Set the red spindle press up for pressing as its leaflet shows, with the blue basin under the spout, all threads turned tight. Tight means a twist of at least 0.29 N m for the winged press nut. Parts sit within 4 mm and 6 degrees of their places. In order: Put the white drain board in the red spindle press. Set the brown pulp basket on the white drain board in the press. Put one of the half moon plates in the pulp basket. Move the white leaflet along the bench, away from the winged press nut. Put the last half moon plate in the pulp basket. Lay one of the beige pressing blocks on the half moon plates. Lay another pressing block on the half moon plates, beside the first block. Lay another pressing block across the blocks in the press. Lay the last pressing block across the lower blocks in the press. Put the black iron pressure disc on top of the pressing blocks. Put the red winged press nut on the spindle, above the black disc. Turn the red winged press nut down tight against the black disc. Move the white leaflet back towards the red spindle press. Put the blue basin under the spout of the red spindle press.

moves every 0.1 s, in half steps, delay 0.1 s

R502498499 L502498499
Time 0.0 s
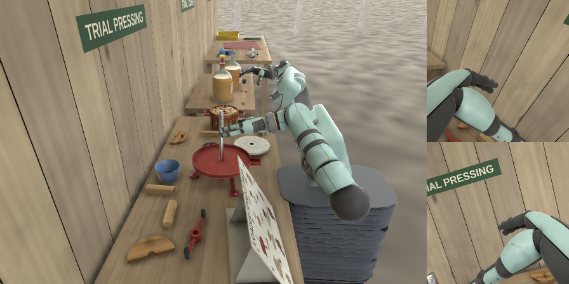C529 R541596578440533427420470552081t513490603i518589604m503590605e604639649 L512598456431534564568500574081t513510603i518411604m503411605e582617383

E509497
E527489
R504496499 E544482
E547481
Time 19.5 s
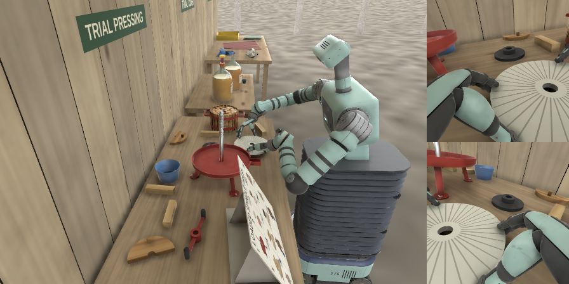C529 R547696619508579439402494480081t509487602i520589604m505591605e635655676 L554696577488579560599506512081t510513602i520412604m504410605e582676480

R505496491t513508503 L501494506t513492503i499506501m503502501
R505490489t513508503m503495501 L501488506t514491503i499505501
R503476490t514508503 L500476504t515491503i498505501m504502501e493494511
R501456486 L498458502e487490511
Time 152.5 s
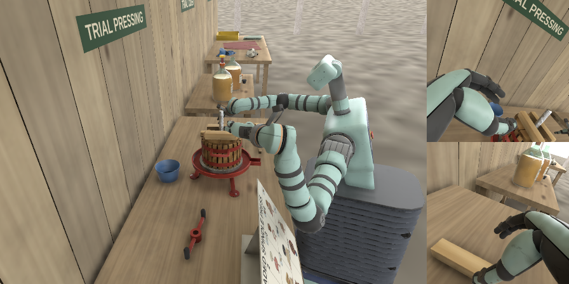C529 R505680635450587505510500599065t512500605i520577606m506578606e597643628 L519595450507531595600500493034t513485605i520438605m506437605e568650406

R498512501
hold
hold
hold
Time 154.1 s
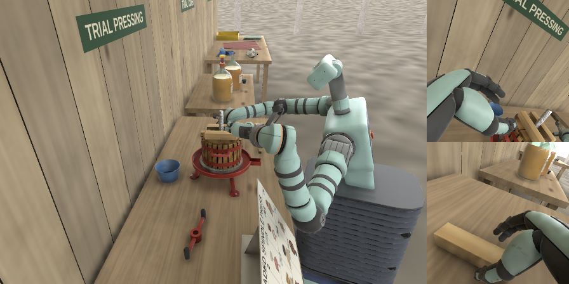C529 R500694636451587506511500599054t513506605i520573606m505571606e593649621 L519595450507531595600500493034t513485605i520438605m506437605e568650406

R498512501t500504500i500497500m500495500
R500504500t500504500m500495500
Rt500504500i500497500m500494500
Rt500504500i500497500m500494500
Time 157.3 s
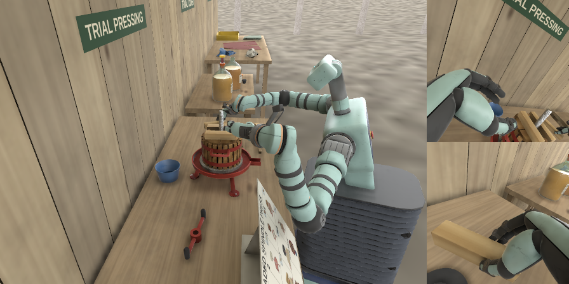C529 R506668615451586489477499597025t512516604i521553606m506554605e599639631 L519595450507531595600500493034t513485605i520438605m506437605e568650406

R529428423497464499500
R529428423498462501500
R529428423500462500500
R529428423499462498500
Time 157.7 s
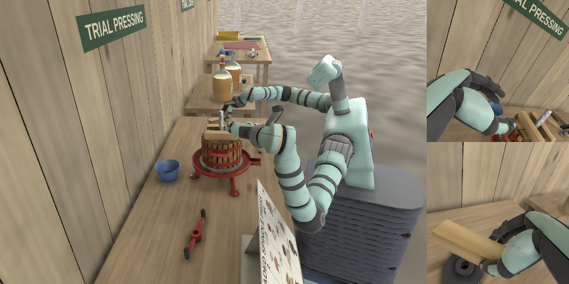C529 R512654598456587476451499587025t513516604i521553606m506554605e601633633 L519595450507531595600500493034t513485605i520438605m506437605e568650406

R526426422497462499500
R526428422498462501500
R528428421500462500500
R529428423500462500500
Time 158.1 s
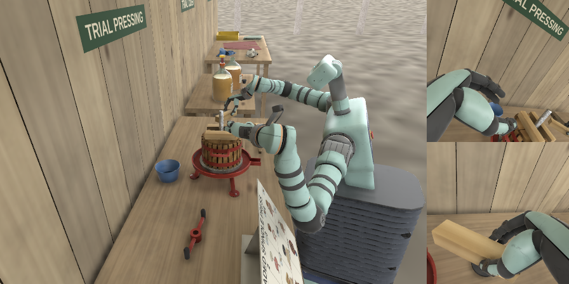C529 R518638581465587465429500570025t513516604i521553606m506554605e600626631 L519595450507531595600500493034t513485605i520438605m506437605e568650406

R527430424498464501500
R521438420497464499500t504521495
R512446415499462498500
R501464410500462500500
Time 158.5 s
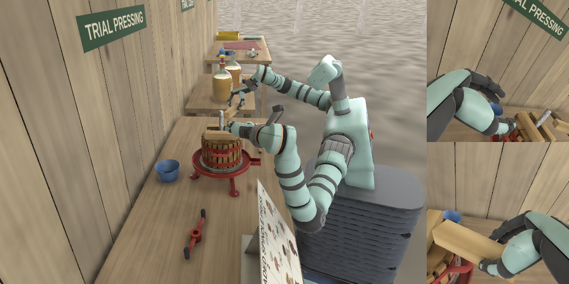C529 R523625563477587456412500547025t514516604i521553606m506553605e596619626 L519595450507531595600500493034t513485605i520438605m506437605e568650406

R490480406498464501500
R483492404498466501500
R479500409498468501500
R477510429499474503500
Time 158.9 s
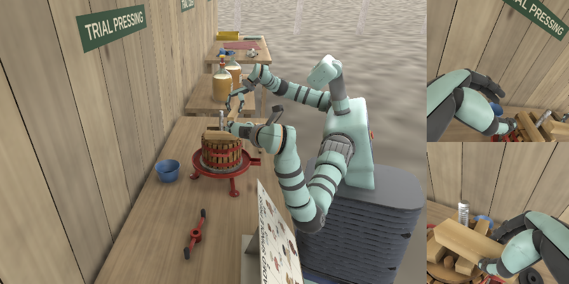C529 R520621542490587452402501522025t515516605i521553606m506553605e587618614 L519595450507531595600500493034t513485605i520438605m506437605e568650406

R479516454499484503500
R485516481498492501500
R491512495t501521494
R498506501
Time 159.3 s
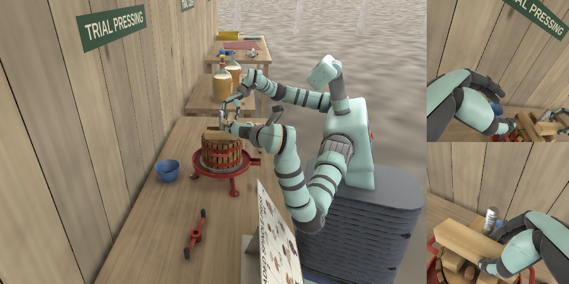C529 R516625533495587450401501511025t515516605i521553606m506553605e583621605 L519595450507531595600500493034t513485605i520438605m506437605e568650406

hold
R503496501
hold
hold
R501500502
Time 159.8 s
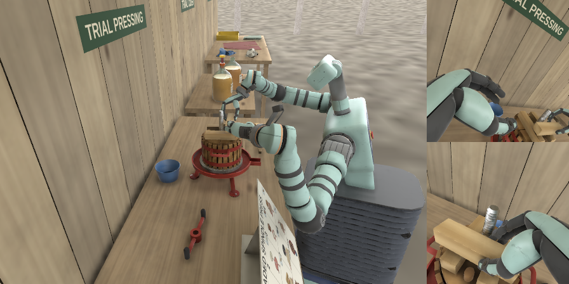C529 R515626532495587450401500511024t515516604i521554606m506553605e583622604 L519595450507531595600500493034t513485605i520438605m506437605e568650406

R499502503499498503500
R499506503497496503500t500521495
R497508503497496503500
R497510503499496503500
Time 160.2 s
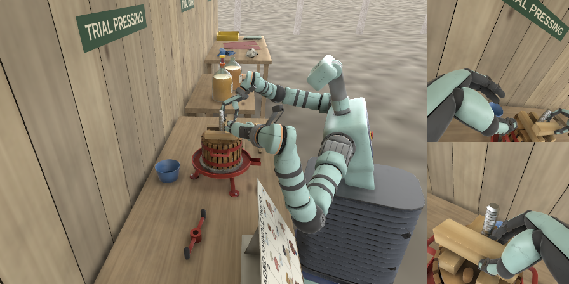C529 R514628533494586449400499509025t514516604i521553606m506553605e582624605 L519595450507531595600500493034t513485605i520438605m506437605e568650406

R501510502
R503506501498498501500
R503502501
hold
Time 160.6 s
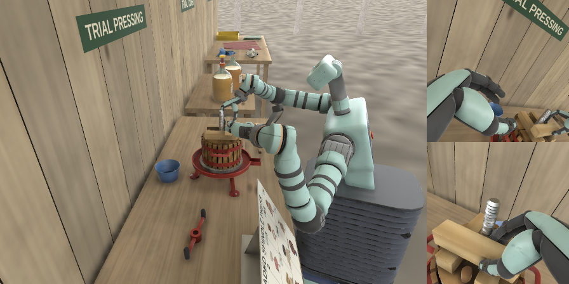C529 R513630533495585448400498507025t513516604i521553606m506553605e582627605 L519595450507531595600500493034t513485605i520438605m506437605e568650406

hold
Rt501511498i499495498m499495498
Rt500499500i500499500m500499500
R504496500i500501500m500501500
R504494500t500499500i500502500m500502500
Rt500499500i500502500m500502500
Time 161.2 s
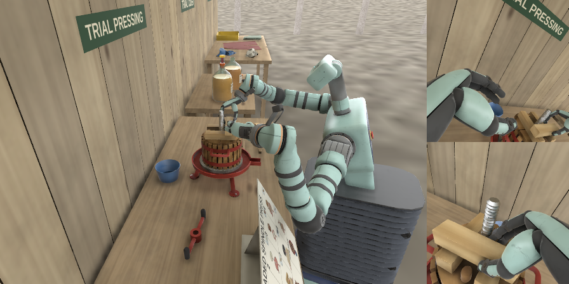C529 R513630533495585448400498507027t514514604i521554606m506554606e582627605 L519595450507531595600500493034t513485605i520438605m506437605e568650406

R503492501t500498500i500503500m500503500
R503488503t500493500i500511500m500511500
R504482509t499489500i499516500m500516500
R506464517t499485500i499519499m500519499
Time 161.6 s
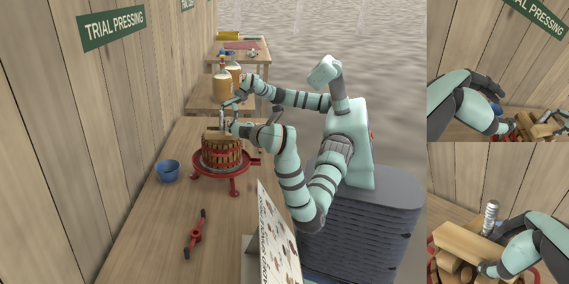C529 R514629533495585448400498507034t514512605i521559606m506558606e583626605 L519595450507531595600500493034t513485605i520438605m506437605e568650406

R508450527t499489500i499514499m499514499
R516456545t500495499
R523472562500498500500t500501500
R530500576502496499500m500501500
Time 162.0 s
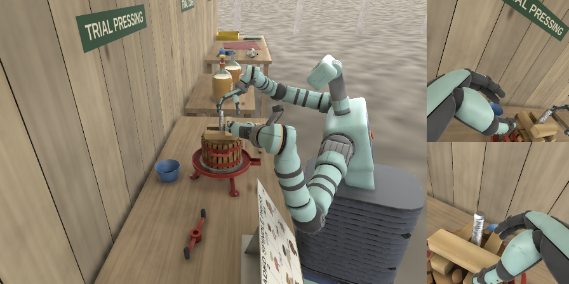C529 R515621539495585448400498507066t512498605i520577605m505577605e584622609 L519595450507531595600500493034t513485605i520438605m506437605e568650406

R536524585502494499500e533542564
R538536590500494500500
R541538591499492498500
R540540589501492497500
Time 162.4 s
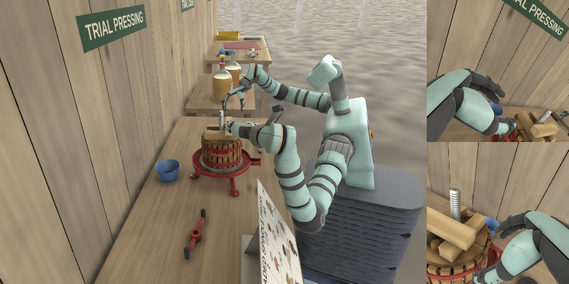C529 R522625557496586449400498504065t512500605i520578605m505578605e592629623 L519595450507531595600500493034t513485605i520438605m506437605e568650406

R540540589502494499500
R541540591502494499500
R541540591501494497500
R541540591501492497500e558542537
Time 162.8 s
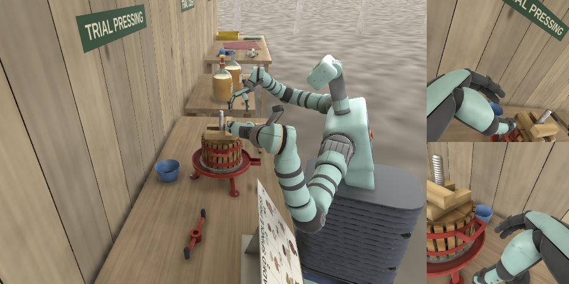C529 R530634577499586449400498499065t512500605i520578605m505578605e605637636 L519595450507531595600500493034t513485605i520438605m506437605e568650406

R539540592502492499500
R538540590500494500500
R540538589500494500500
R540538589502494499500
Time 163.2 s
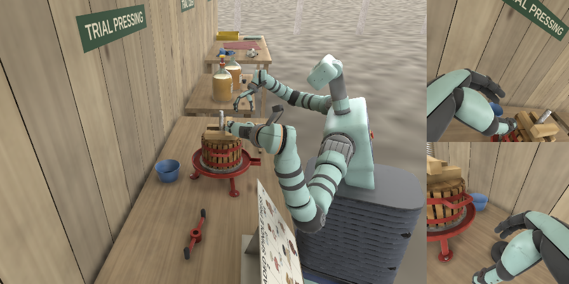C529 R539643597502586449400498494065t512500605i520578605m505578605e620645645 L519595450507531595600500493034t513485605i520438605m506437605e568650406

R538540590501494497500
R538540590501494497500e546524510
R540540589502494499500e541524508
R540540589502494499500
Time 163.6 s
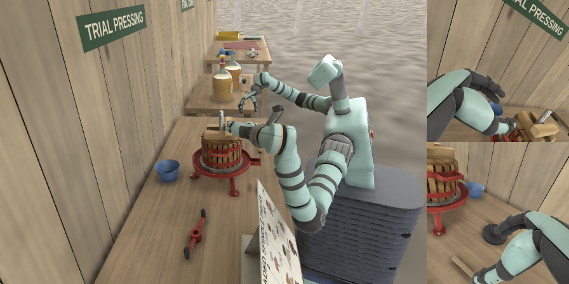C529 R547652617505586449401499489065t512500605i520578605m505578605e633650649 L519595450507531595600500493034t513485605i520438605m506437605e568650406

R538540590502494499500
R538538590502494499500
R540538589501494497500
R539540588501494497500
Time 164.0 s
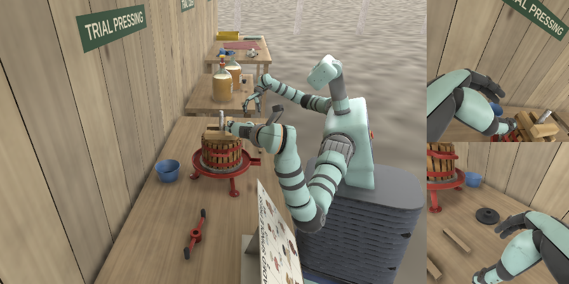C529 R556662637507586450401499485065t512500605i520578605m505578605e641653651 L519595451507531595600500493034t513485605i520438605m506437605e568650406

R539540588502494499500
R537542582502494499500
R534544570502494499500
R528548547
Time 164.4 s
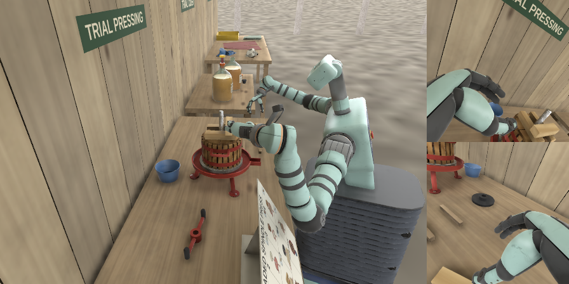C529 R564671656510586451402499480065t512500605i520578605m505578605e644654651 L519595451507531595600500493034t513485605i520438605m506437605e568650406

R519552522502498499500
R511544504
R506530493
R504514494
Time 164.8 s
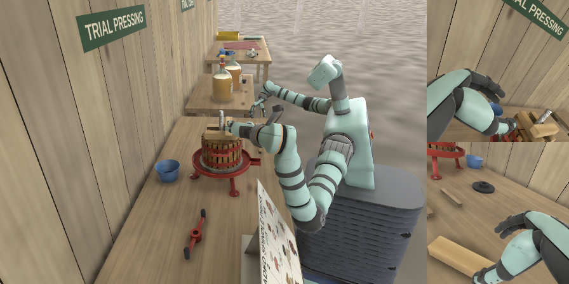C529 R568682663511587451402499478065t512500605i520578605m505578605e644657650 L519595451507531595600500493034t513485605i520438605m506437605e568650406

hold
hold
R501496497
hold
R502498499t500502500i500497500m500497500
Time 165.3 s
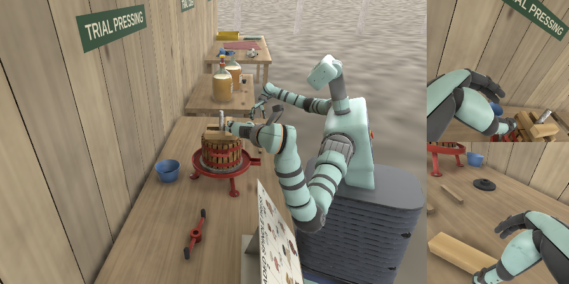C529 R568684662511587451402500478065t512500605i520578605m505578605e645659650 L519595451507531595600500493034t513485605i520438605m506437605e568650406

R502508495t500504500i500495500m500495500
R504520489500498500500t500504500i500495500m500495500
R504530485t500504500i500495500m500495500e500526489
R505536482t500504500i500494500m500495500
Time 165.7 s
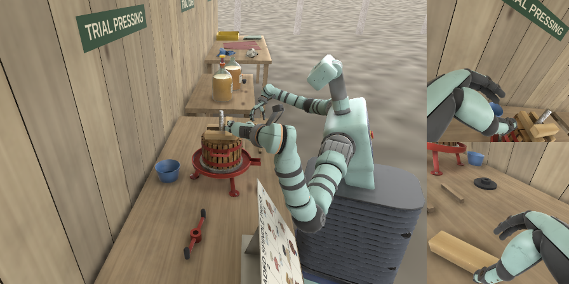C529 R569687661511587451403500477058t513503605i520574605m505574605e646660649 L519595451507531595600500493034t513485605i520438605m506437605e568650406

R506536484t500504500m500495500
R503528488t500504500i500495500m500495500
R502520490t500504500i500495500m500495500
R504514494t500504500i500495500m500495500
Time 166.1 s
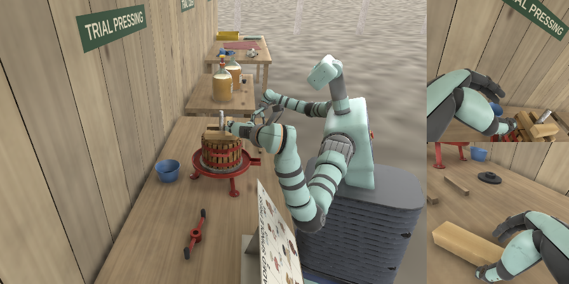C529 R569695658511587451403500477048t513507605i520568605m505569605e647665647 L519595451507531595600500493034t513485605i520438605m506437605e568650406

Rt500504500i500495500m500495500
R502498499t500504500i500495500m500495500
Rt500504500i500495500m500495500
Rt500505500i500495500m500495500
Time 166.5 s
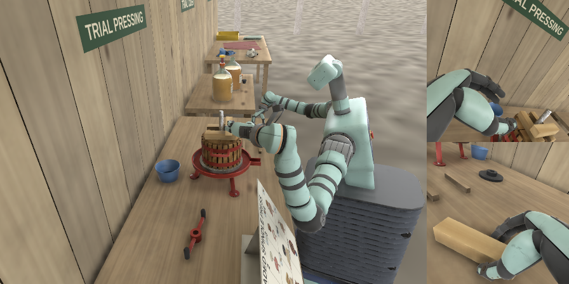C529 R569697657511587451403500477038t513512605i520562605m505563605e648667647 L519595451507531595600500493034t513485605i520438605m506437605e568650406

Rt500505500i500495500m500495500
Rt500505500i500495500m500495500
Rt500505500i500495500m500495500
Rt500501500i500499500m501500500
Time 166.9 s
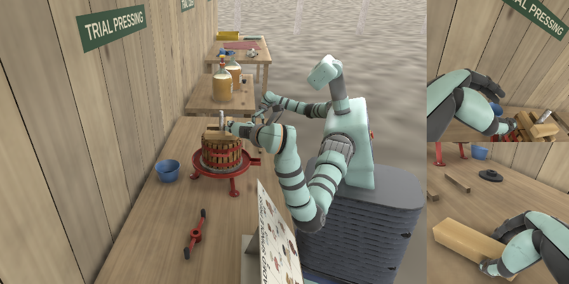C529 R569697657511587451403500477028t513516605i520557605m505557605e648667647 L519595451507531595600500493034t513485605i520438605m506437605e568650406

Rt501509498i499497499m500498499
Rt501516496i499494498m500494497
Rt502520494i499491497m499491496
Rt501519495
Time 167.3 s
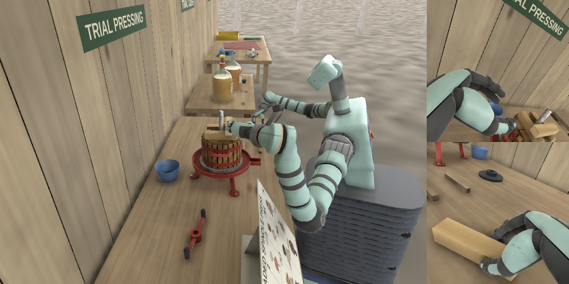C529 R569697657511587451403500477026t513518604i520556605m506556605e648667647 L519595451507531595600500493034t513485605i520438605m506437605e568650406

Rt501519495i499489497m499490497
hold
R502494499t502519495
R502486499
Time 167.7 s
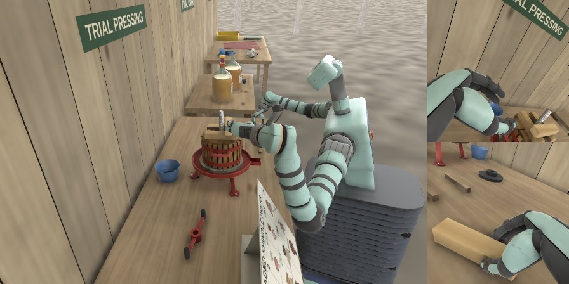C529 R569697657511587451403500477025t512518604i520556605m505556605e648667647 L519595451507531595600500493034t513485605i520438605m506437605e568650406

R501470497
R498452496
R491432495
R481414493500502500500
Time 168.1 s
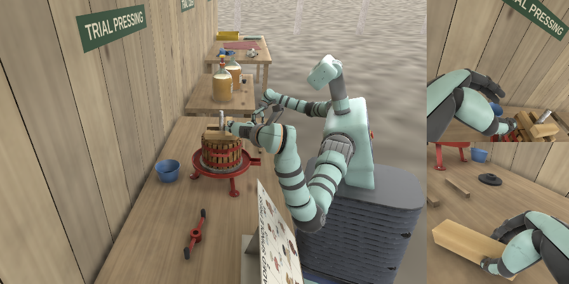C529 R569691657511587452403500477025t512518604i520555605m505556605e648664648 L519595451507531595600500493034t513485605i520438605m506437605e568650406

R471406489500504500500
R465404485500506500500
R460402485498506501500
R460400485498506501500
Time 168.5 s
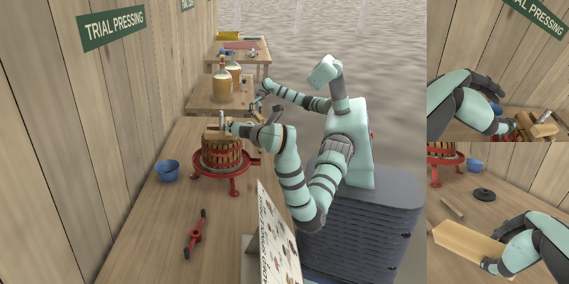C529 R563672654511587452402501480025t512518604i520555605m505556605e643654650 L519595451507531595600500493034t513485605i520438605m506437605e568650406

R460400485
R460402485500504500500
R460402485500506500500
R460402485501506502500
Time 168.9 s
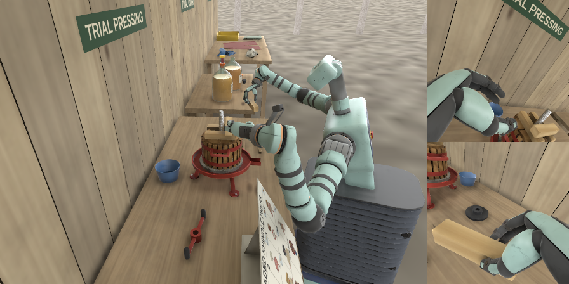C529 R553651651509587451401501483025t512518604i520555605m505556605e632642650 L519595451507531595600500493034t513485605i520438605m506437605e568650406

R461404482501506502500
R460406479498506501500
R458418471498506501500
R455440454501506502500
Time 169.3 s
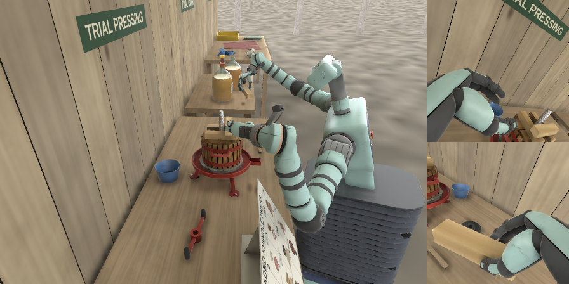C529 R544630648507586450401501487025t512518604i520555605m505556605e620629646 L519595451507531595600500493034t513485605i520438605m506437605e568650406

R452462438
R450480424501504502500
R449492416500506500500
R449496411500506500500
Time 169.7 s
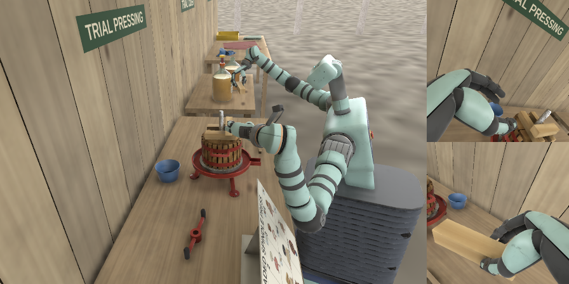C529 R532621635505587451400501491025t512518604i520555605m505556605e611623641 L519595450507531595600500493034t513485605i520438605m506437605e568650406

R448498409499506503500
R449498411499506503500
R449498411
R449496411498504501500
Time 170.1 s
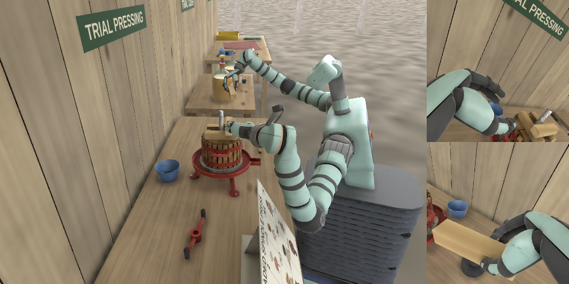C529 R520621615503587451400501495025t512518604i520555605m505556605e603624635 L519595450507531595600500493034t513485605i520438605m506437605e568650406

R449496411498506501500
R449496411501506502500
R449498411501506502500
R449498411498506501500
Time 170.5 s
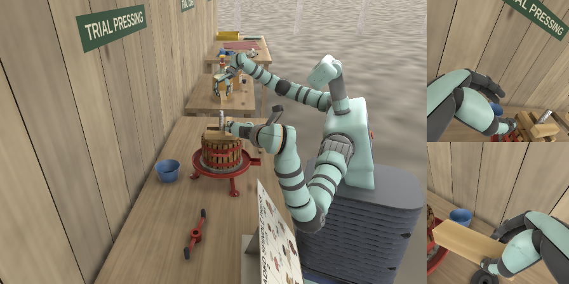C529 R508621595501587450400501498025t512518604i520555605m505556605e593622623 L519595450507531595600500493034t513485605i520438605m506437605e568650406

R450496413498506501500
R450498413501506502500
R455498410501506502500
R463498409
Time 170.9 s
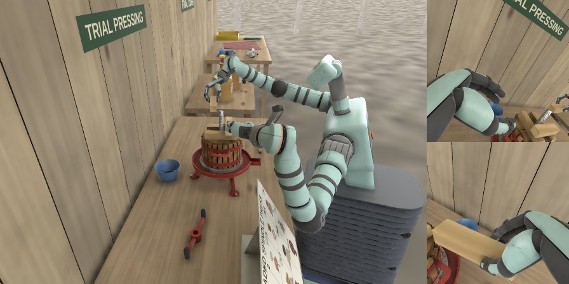C529 R495621575499587450400501503025t512518604i520555605m505556605e584617607 L519595450507531595600500493034t513485605i520438605m506437605e568650406

R479496409498506501500
R498496404499506503500
R516498405501506502500
R527502409500506500500
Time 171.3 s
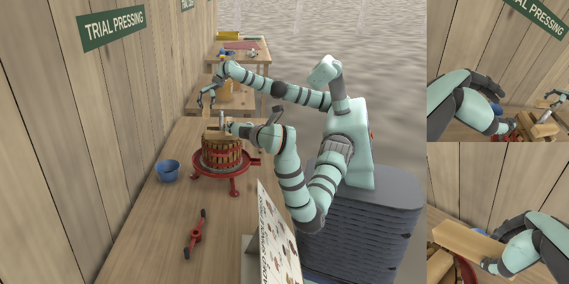C529 R489621554497587450400500506025t512518604i520555605m505556605e580613591 L519595450507531595600500493034t513485605i520438605m506437605e568650406

R531506422
R531512442498502501500
R526514466
R519514489
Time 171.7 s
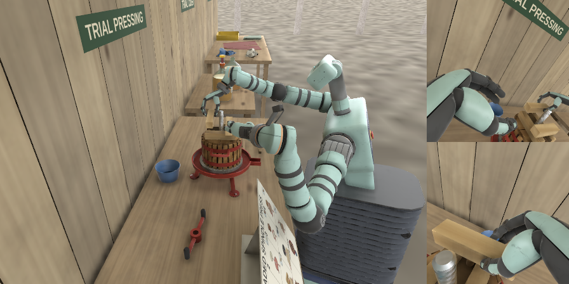C529 R495623536495587451400500510025t512518604i520555605m505556605e579617590 L519595450507531595600500493034t513485605i520438605m506437605e568650406

R513508499
R509502500500500500500
hold
Rt503520495m500490496
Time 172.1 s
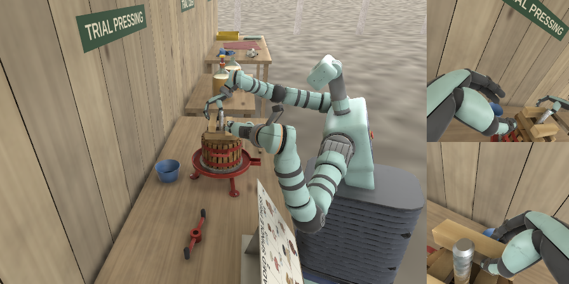C529 R497626534495587450400500510025t512518604i520555605m505556605e579619592 L519595450507531595600500493034t513485605i520438605m506437605e568650406

hold
hold
R503500503497500499500
R506504504496502500500
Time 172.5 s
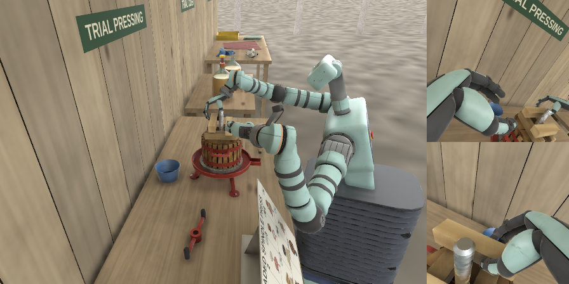C529 R497626534495587450400500510025t513518604i520555605m505555605e579619592 L519595450507531595600500493034t513485605i520438605m506437605e568650406

R506510504496502502500
R506512504496502502500
R505510502
R504504500
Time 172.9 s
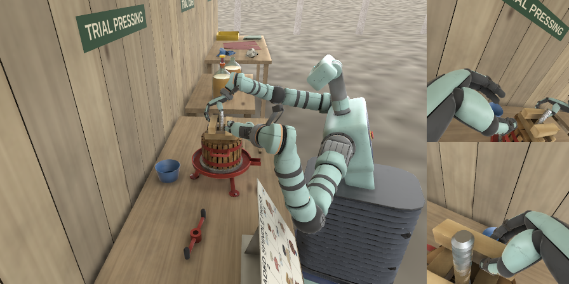C529 R497629535494585448401500511025t513518604i520555605m505555605e580622595 L519595450507531595600500493034t513485605i520438605m506437605e568650406

R504500500
hold
hold
R503498503
R503500503
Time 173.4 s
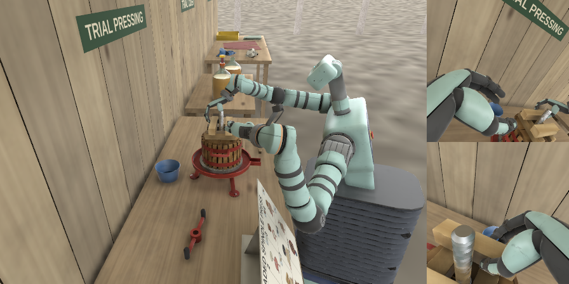C529 R498630535494585448401500511025t513518604i520555605m505555605e580623595 L519595450507531595600500493034t513485605i520438605m506437605e568650406

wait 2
Rt501510498i499495498m500495498
Rt499500500i499500500m500499500
R504496500t500499500i500501500m500501500
Rt500499500i500502500m500502500
R504494500t500499500i500502500m500502500
R503492501t500498500i500503500m500503500
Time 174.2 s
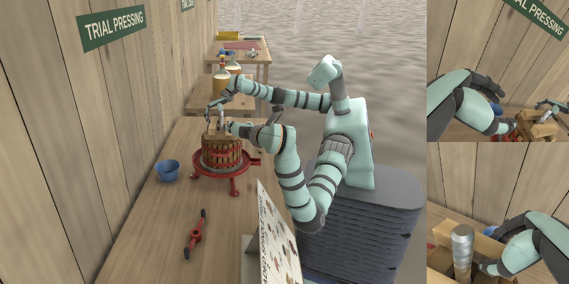C529 R498630535494585448401500511029t513516605i520557605m506557605e580623595 L519595450507531595600500493034t513485605i520438605m506437605e568650406

R504488505t500492500i500510500m500510500
R506482508t500488500i500514500m500515500
R505466515t500484500i500518500m500518500
R505452526t499483500i500518500m500518500
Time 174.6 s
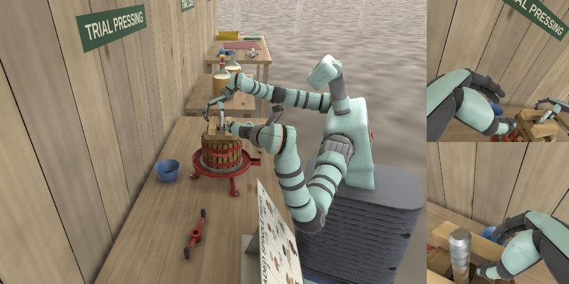C529 R498627536494585448401500511048t513507605i520568605m506569605e580622595 L519595450507531595600500493034t513485605i520438605m506437605e568650406

R505460540503500501500i500514500m500514500
R504482553504500500500
R503516565504500500500
R501546574504500500500
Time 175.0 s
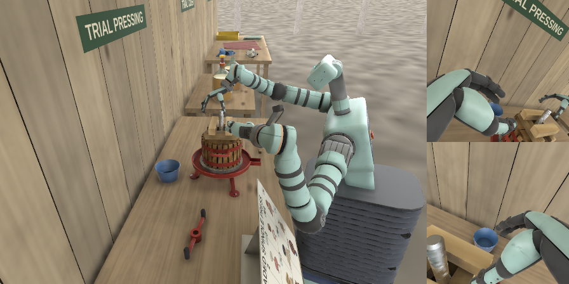C529 R498622545494586450401500511079t512493604i520585606m506585605e581618598 L519595450507531595600500493034t513485605i520438605m506437605e568650406

R499560580506500499500
R499562580508500499500t500501500
R500564577508500499500
R500564577506500499500
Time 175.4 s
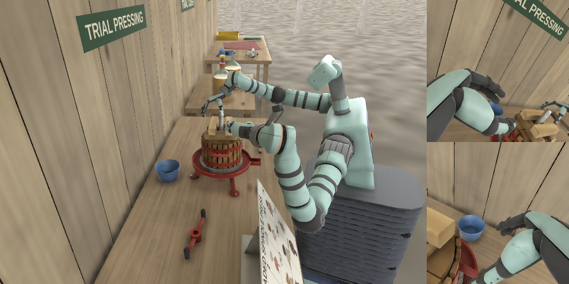C529 R497636563495589454401500511079t512493604i520585606m506585605e584627609 L519595450507531595600500493034t513485605i520438605m506437605e568650406

R499562580506500499500
R499564580508500499500
R498564578508500499500
R499564580506500499500
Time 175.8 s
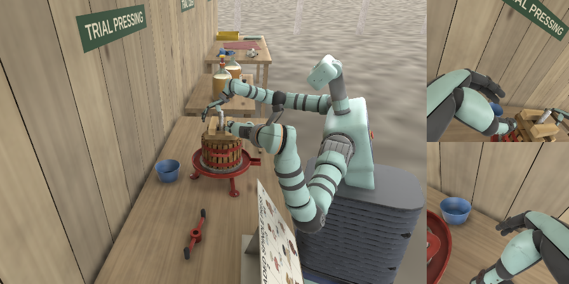C529 R496651580495591459401500511079t512494604i520585606m506585605e588636616 L519595450507531595600500493034t513485605i520438605m506437605e568650406

R500564577506500499500
R500564577508500499500
R500564572506500499500
R499564562506500499500
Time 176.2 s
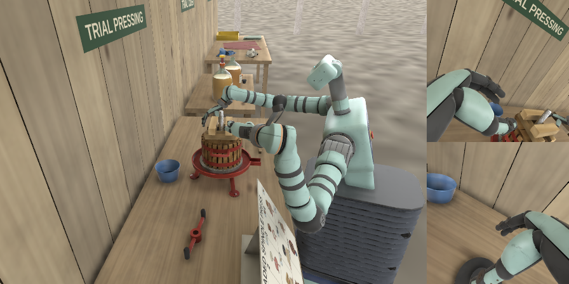C529 R495666597496593463401500511079t512494604i520585606m506585605e591642620 L519595450507531595600500493034t513485605i520438605m506437605e568650406

R500564539
R501560517503500501500
R502546504
R502530495
